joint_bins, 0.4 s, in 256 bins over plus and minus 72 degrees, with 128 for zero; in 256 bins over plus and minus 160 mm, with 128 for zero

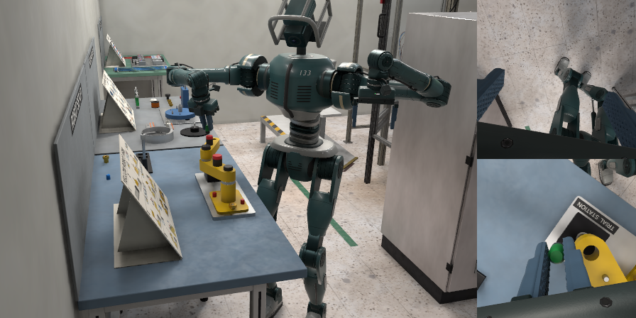R joints 90 58 -82 115 -72 107 -123, 345 -247 1068, -31 -2 -95, -5 100 0, 16. L joints 115 87 -85 120 -73 115 -123, 311 390 1168, 0 0 -100, 34 -94 0, 110. Torso joints 453. Base. Camera 1828 779 1608, -80 -48 -35, -51 86 0

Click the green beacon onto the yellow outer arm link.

141 118 117 122 134 124 127 0 128 128 128 128 128 129 128 255 126 128 128 128
